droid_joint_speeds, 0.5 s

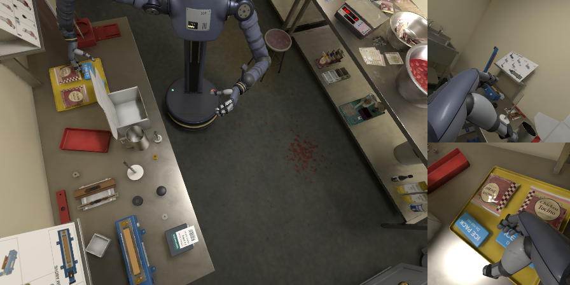R joints -26 114 -75 85 65 56 116, 212 -635 945, 30 68 -67, 57 -69 -44, 77, tips 15 1 125, 21 93 126, 4 93 125, -12 94 122, -27 95 107. L joints 22 35 -22 116 61 -26 56, 560 77 1169, 20 -96 -17, -94 -15 -29, 96, tips 15 12 123, 21 -106 124, 4 -106 125, -13 -107 122, -28 -104 102. Torso joints 774. Base. Camera 1079 -51 2062, -33 12 -94, 4 99 11

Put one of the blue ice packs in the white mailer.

[-0.26, 0.24, 0.25, 0.11, -0.17, -0.61, 0.16, 0.20, 0.000, 0.000, 0.000, 0.000, 0.000, 0.000, 0.000, 0.000, 0.000, 0.000, 0.000, 0.000, 0.000, 0.000, 0.000, 0.00, 0.00, 0.00, 0.00, 0.00, 0.00, 0.00, 0.00, 0.000, 0.000, 0.000, 0.000, 0.000, 0.000, 0.000, 0.000, 0.000, 0.000, 0.000, 0.000, 0.000, 0.000, 0.000, 0.000, 0.000, 0.000, 0.000]
